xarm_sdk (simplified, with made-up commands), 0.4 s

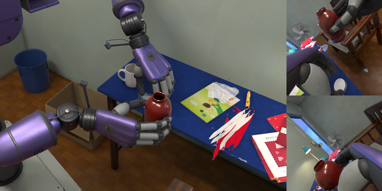R 616 494 185, 7 98 -18, 100 -7 0, 96, tips 26 22 218, 36 144 219, 6 145 219, -23 142 213, -47 152 192. L 433 625 60, 0 0 -100, -100 0 0, 64, tips 27 -39 217, 37 -128 219, 7 -130 219, -22 -130 213, -48 -133 191. Camera 1274 -189 1132, -54 50 -67, 66 75 3
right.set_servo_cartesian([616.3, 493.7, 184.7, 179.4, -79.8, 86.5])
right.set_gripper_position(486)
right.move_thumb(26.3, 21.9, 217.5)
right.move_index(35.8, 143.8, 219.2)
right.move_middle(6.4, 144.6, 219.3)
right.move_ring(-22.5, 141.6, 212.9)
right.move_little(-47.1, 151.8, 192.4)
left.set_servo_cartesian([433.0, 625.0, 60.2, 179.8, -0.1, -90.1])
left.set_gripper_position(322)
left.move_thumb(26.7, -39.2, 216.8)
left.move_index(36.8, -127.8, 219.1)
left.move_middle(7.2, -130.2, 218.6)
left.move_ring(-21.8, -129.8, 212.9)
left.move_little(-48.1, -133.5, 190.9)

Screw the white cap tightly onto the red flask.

right.set_servo_cartesian([616.3, 493.6, 186.1, 178.4, -80.0, 87.4])
right.set_gripper_position(413)
right.move_thumb(29.7, 60.8, 211.5)
right.move_index(35.7, 123.2, 217.2)
right.move_middle(7.1, 132.1, 217.3)
right.move_ring(-22.1, 136.6, 212.6)
right.move_little(-47.9, 155.2, 191.2)
left.set_servo_cartesian([432.5, 624.7, 32.2, 180.1, -0.1, -90.1])
left.set_gripper_position(340)
left.move_thumb(26.7, -35.2, 217.8)
left.move_index(36.8, -128.5, 219.1)
left.move_middle(7.2, -129.2, 219.6)
left.move_ring(-22.4, -129.9, 212.8)
left.move_little(-48.1, -133.6, 190.9)
